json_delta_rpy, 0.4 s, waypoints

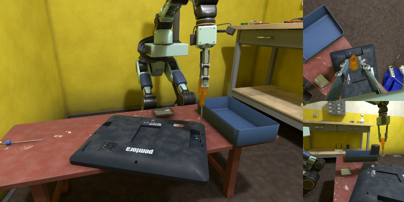R 758 -75 269, 15 -1 -99, 91 -38 14, 32. Camera 1342 -416 443, -91 22 -36, 24 97 -1

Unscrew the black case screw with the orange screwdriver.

{"arm": {"position": {"x": 5.6, "y": -4.2, "z": 0.9}, "rotation": {"roll": 6.0, "pitch": 1.6, "yaw": -43.2}, "grip": 0.00}}
